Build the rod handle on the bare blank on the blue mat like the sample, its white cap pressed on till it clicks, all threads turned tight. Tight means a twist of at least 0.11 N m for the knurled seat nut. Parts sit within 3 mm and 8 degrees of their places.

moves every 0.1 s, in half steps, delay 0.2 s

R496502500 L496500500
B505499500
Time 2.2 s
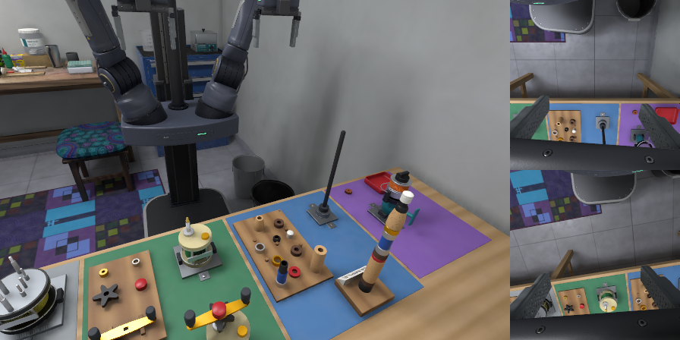C534 R437537444500600500593500536110e370493485 L520537479500600500593500536110e504495553

B517498500
B533497500
B546495500
B553494500
B553494500
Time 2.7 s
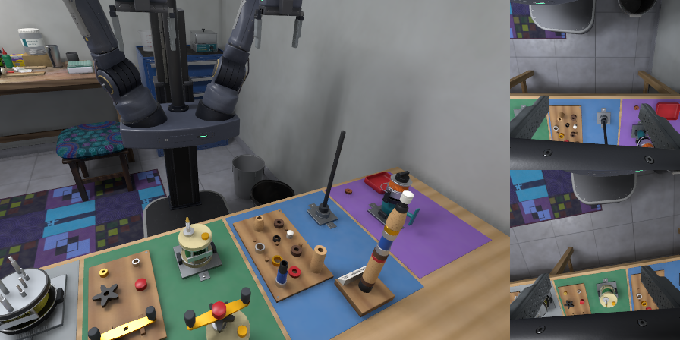C534 R439537436500600500593500536110e372493479 L522537471500600500593500536110e506495546

B544496500
B531497500
B515499500
hold
L494500506
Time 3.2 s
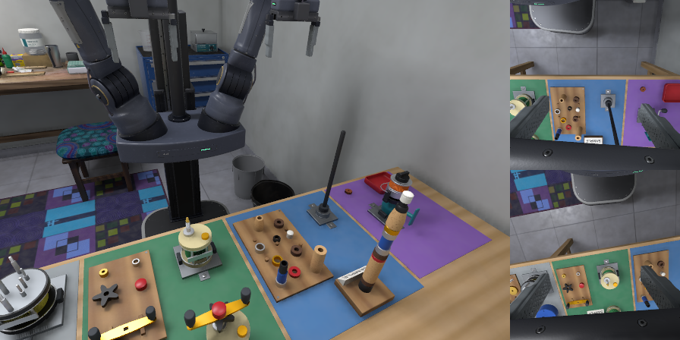C534 R446537413500600500593500536110e378493455 L529537448500600500593500536110e512495523

hold
hold
hold
hold
hold
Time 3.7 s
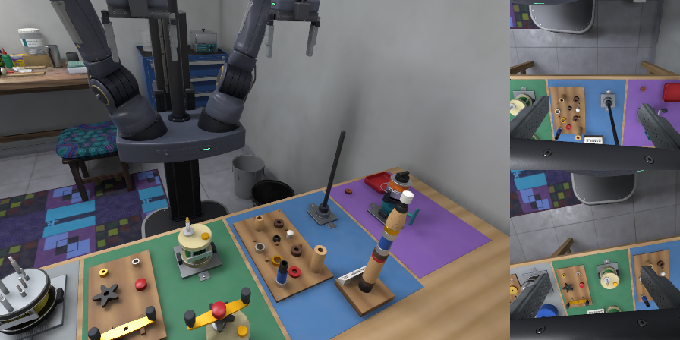C534 R445537413500600500593500536110e378493455 L528537448500600500593500536110e513495523

hold
hold
R480502495 L497520490498494496460
R461502488 L497542478494488492460
R445502481 L496566464489482489460
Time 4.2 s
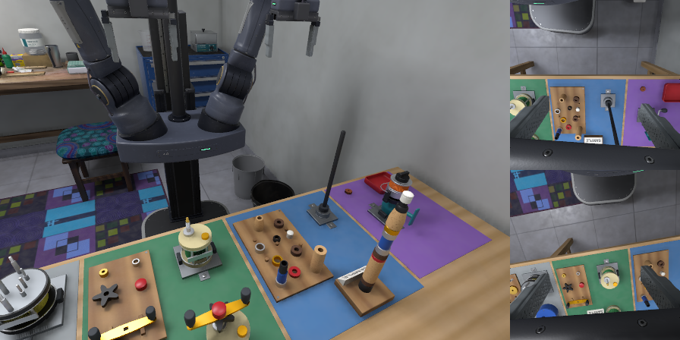C534 R445537413500600500593500536110e378493455 L528538448500600500593500536110e513495523

R439502479 L497580454487478487460
R447502481 L499590450487476485460
R461502486 L499594448485474485467
R480502493 L499592448485474485500
L501594448485474485500
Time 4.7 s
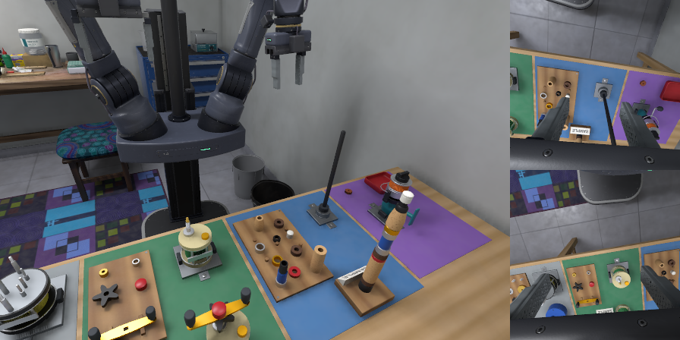C534 R433537409500600500593500536110e372493458 L529557437512599492585494553054e513494520

L499594448485474485500
R496502502 L499592450485474485500
L499594450485474483500
L499592450485476483500
L499592448485476485500
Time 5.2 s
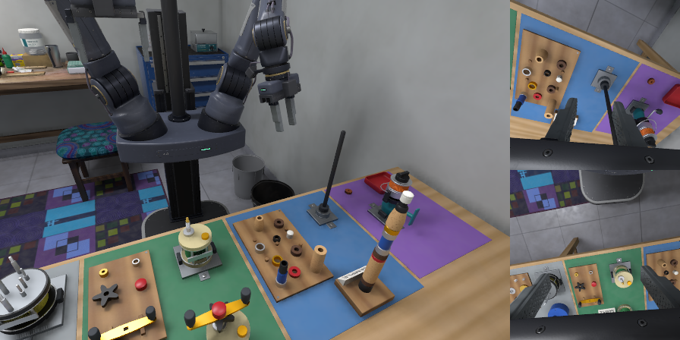C534 R431537408500600500593500536110e371494458 L530581424528595484569491572043e515495506

L499592450485474485500
L499592452485474485500
L499590452485474485500
L501590450485474483500
L501588452485474483500
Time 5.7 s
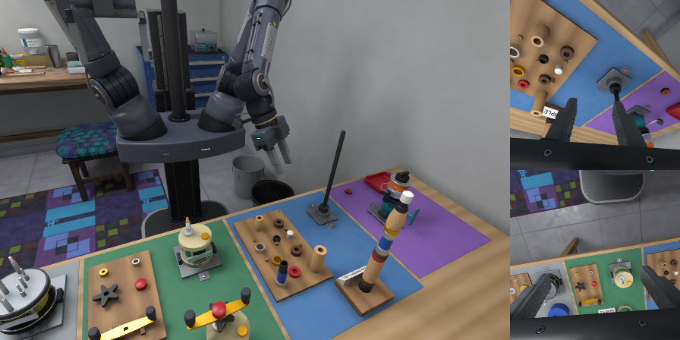C534 R431537408500600500593500536110e371494459 L530605411545587481550493587043e513500480

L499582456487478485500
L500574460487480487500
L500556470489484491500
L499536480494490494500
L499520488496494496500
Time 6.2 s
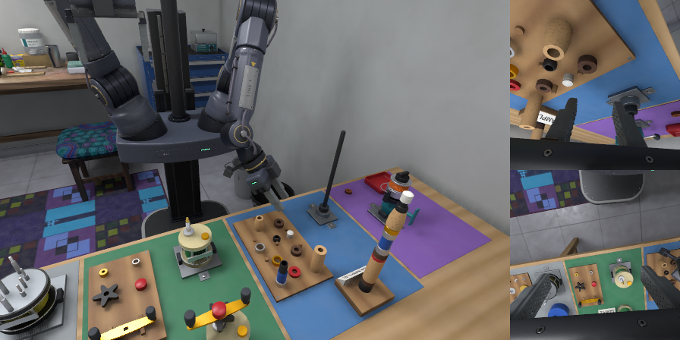C534 R431537408500600500593500536110e371494459 L531626399560578483530498595043e502514453

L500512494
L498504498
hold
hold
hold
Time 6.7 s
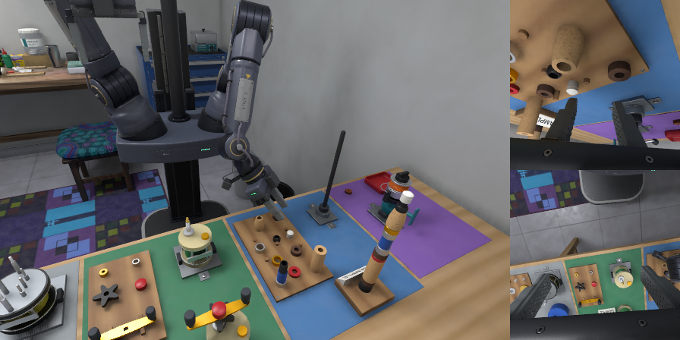C534 R431537408500600500593500536110e371494459 L531630397562577483526500597043e499519447

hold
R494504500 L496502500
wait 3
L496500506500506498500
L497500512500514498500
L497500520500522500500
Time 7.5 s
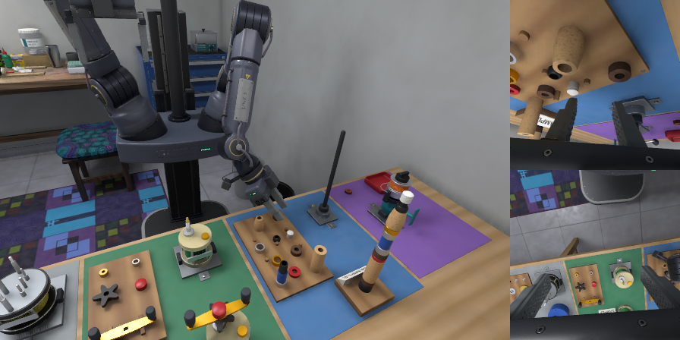C534 R431538408500600500593500536110e371494459 L531631397562577483526500596043e499520447

L495502524500526500500e517480521
R496502502 L493502524500524500500
L493502520500522500500
L497500512500516500500
L496500508500510500500
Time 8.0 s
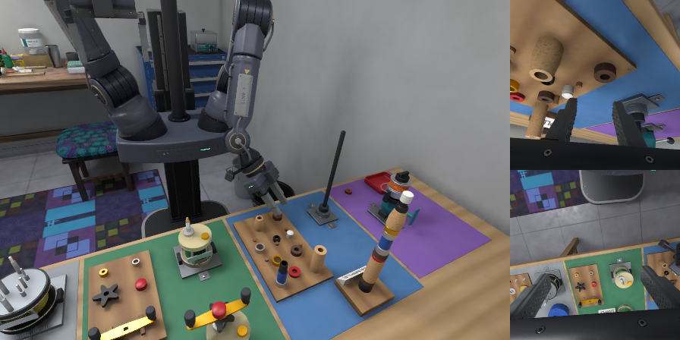C534 R431538408500600500593500536110e371493459 L530631402558577472543500590043e500516451

hold
L498500502500502498500
L498500500
hold
hold
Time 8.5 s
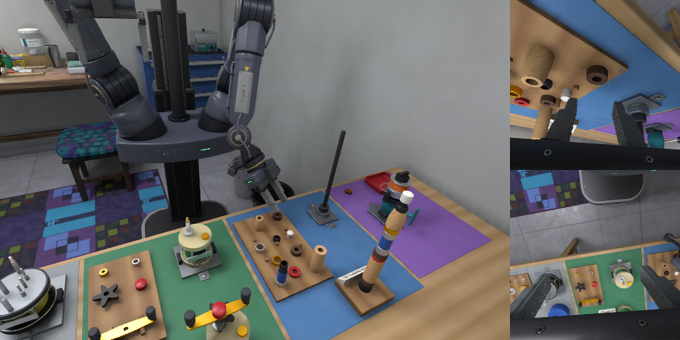C534 R431538408500600500593500536110e371493459 L530631404555577467551500586043e500514453

L496516500
L496532500
L498538500
L498534500
L496530500
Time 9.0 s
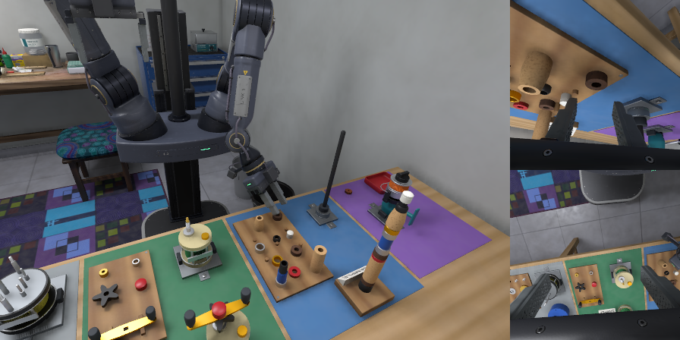C534 R431538408500600500593500536110e371493459 L530634404556576467551499586043e500517450

L496524500
hold
L498504500
hold
L498500500500500500460
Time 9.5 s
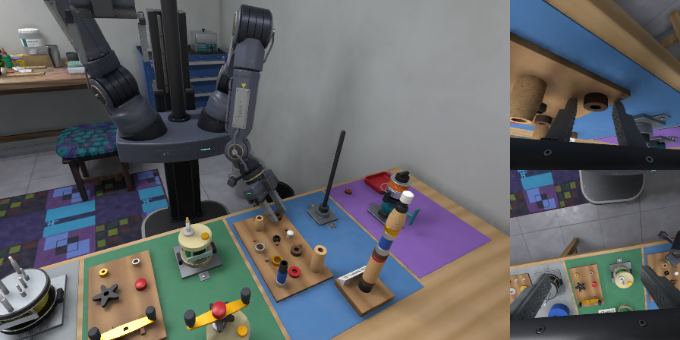C534 R431538408500600500593500536110e371493459 L530641404556576467551500586043e500522446

L498500500500500500460
L498500500500500500460
hold
hold
L496500500500500500472
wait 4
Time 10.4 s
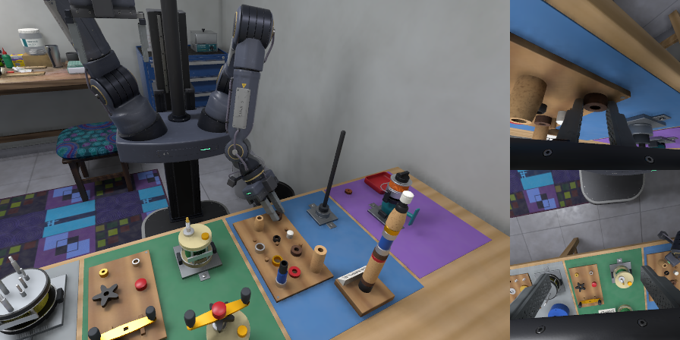C534 R431538408500600500593500536110e371493459 L529641404556576467551500586027e500522446

L498476500
L500450500
L504428502
L510416503
L520402505500502500500
L526396506
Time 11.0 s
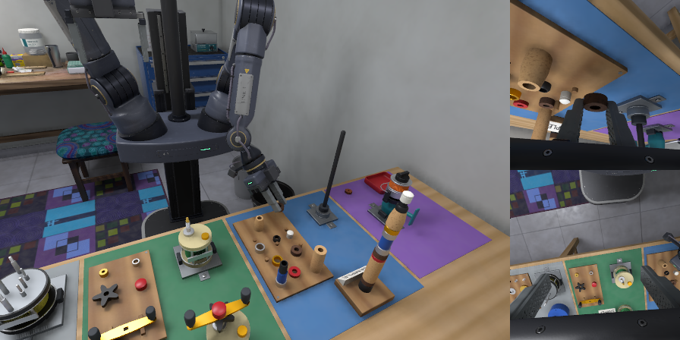C534 R431538408500600500593500536110e371493459 L530630404556576467551500586027e501515452

L530392506
L528392504
L528392504
L530394506500502498500
L534390506
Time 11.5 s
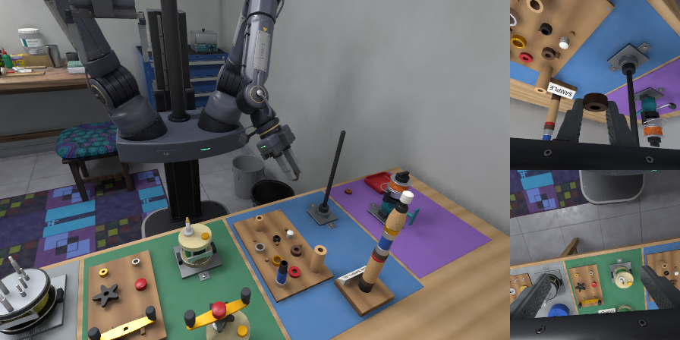C534 R431538408500600500593500536110e371493459 L538602406555577467552500585027e507500475

L537394508500502500500
L547398509500502500500
L559412513
L569432514
L573454516500502498500
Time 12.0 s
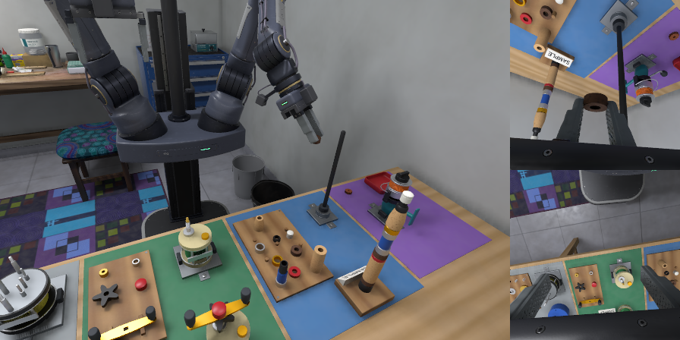C534 R431538408500600500593500536110e371493459 L549575408554577465553500585027e512495495

L561478513
L539494510
L520500505
L508500504
hold
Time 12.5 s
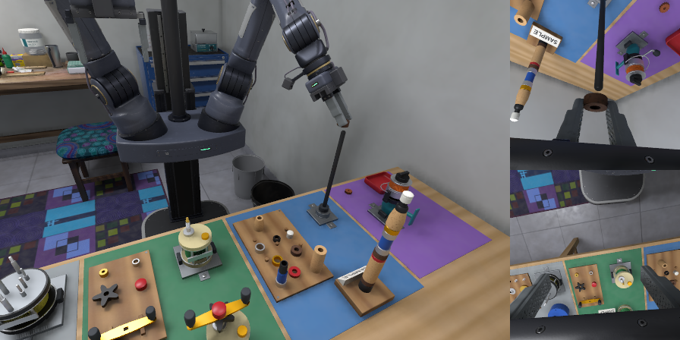C534 R431538408500600500593500536110e371493459 L564566411554576465554500584027e514495502

hold
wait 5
L496512500
L494522500
R496502500 L494526500
L496524500
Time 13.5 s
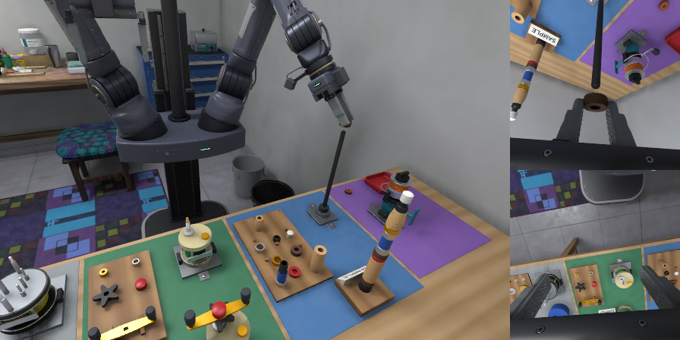C534 R431538408500600500593500536110e371493459 L565567411555576465554500584027e514495502

L496530500
L496542502
L496560502
L496572502
L496580502
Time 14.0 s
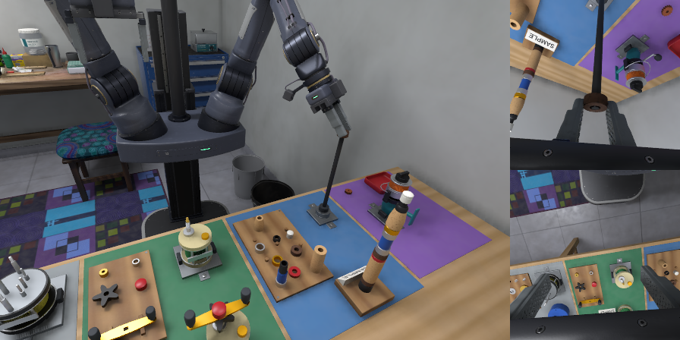C534 R431538408500600500593500536110e371493459 L565575410555576465554500584027e515495499

L496580502
L496580500
L496580500
L496582502
L496580502
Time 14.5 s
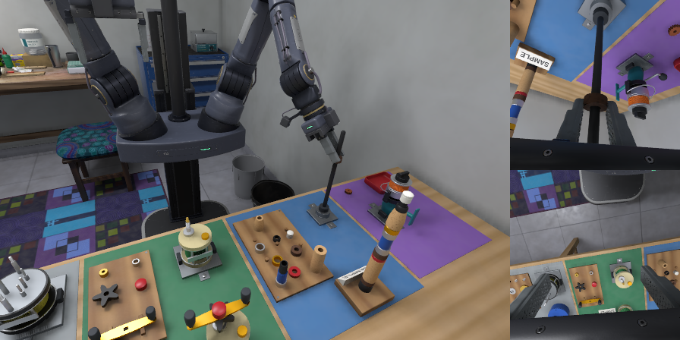C534 R431538408500600500593500536110e371493459 L565595410555576465554500584027e515498487

L496580502
L496580500
L498578500
L498578500
L498568500
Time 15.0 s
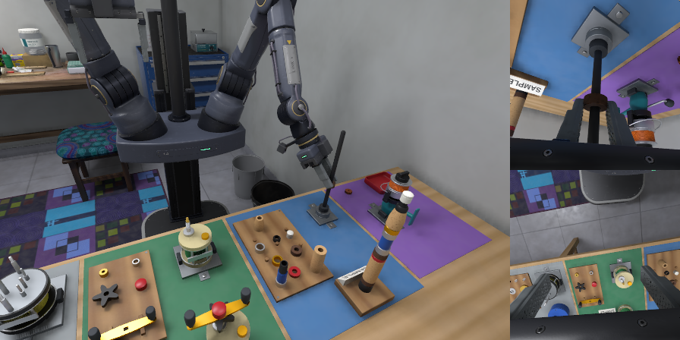C534 R431538408500600500593500536110e371493459 L565616410555576465554500584027e515505471

L498552500
L498534500
L498522500500500500514
hold
hold
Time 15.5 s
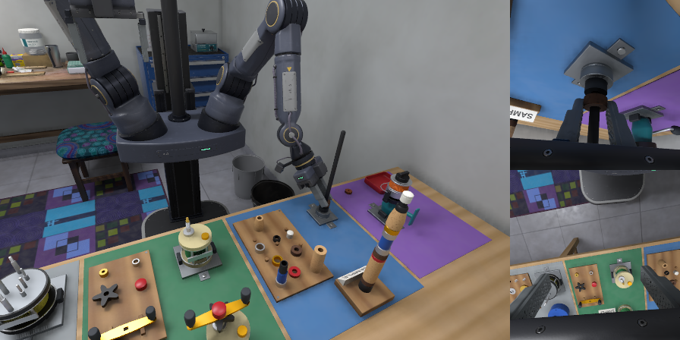C534 R431538408500600500593500536110e371493459 L565632410554576465554500584027e522515462

hold
hold
L498500500
hold
hold
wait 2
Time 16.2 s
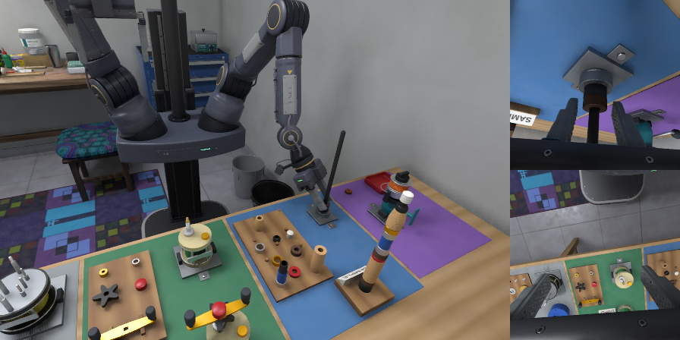C534 R431538408500600500593500536110e371493459 L565633410554576465554500584041e523516461

L498498500
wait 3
L481496511
L461492520500500500503e497490512
L445484511e484486507
L441480487500502500500e476486499
L439474455500504500500e465490490
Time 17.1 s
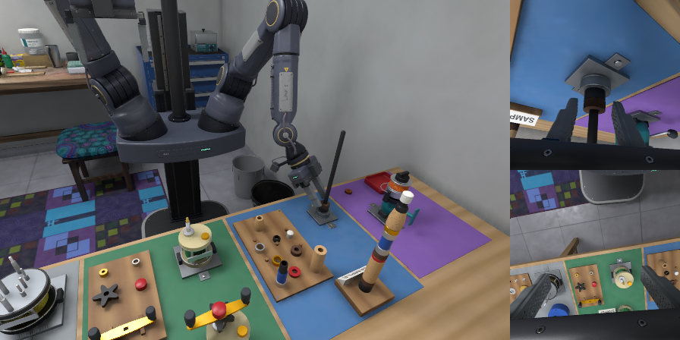C534 R431538408500600500593500536110e371494459 L562632413554577465554500584041e522515462

L444470429500504500500
L449468411500504500500
L455470406500506500500
L468474402500506500500
L486480399500506500500
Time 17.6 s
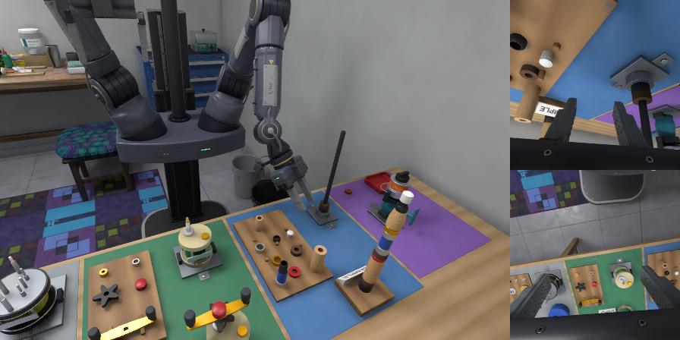C534 R431538408500600500593500536110e371494459 L546625397553577464557500582044e511512459

L504488394498506500500
L516496399498506498500
L525500408
L528502426500504500500
L523502449500504500500
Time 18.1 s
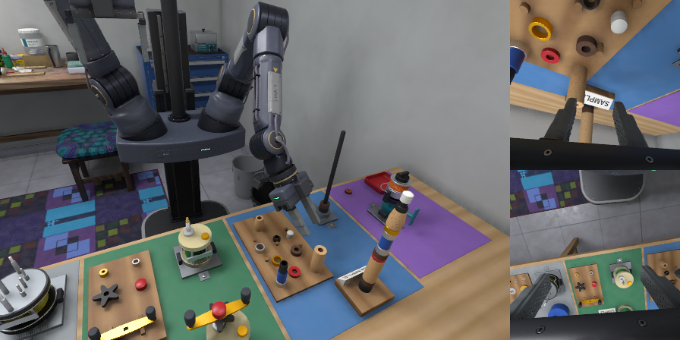C534 R431538408500600500593500536110e371494459 L546621371551576461561500579044e510520450

L516502467
L505500482
L501500490
hold
hold
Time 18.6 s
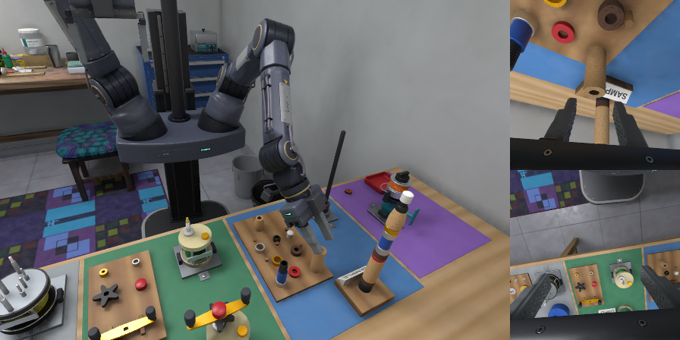C534 R431538408500600500593500536110e371494459 L551621360551577460562500578044e514529445

hold
L498520502
L496540502
L496552500
L496544498
L498538502
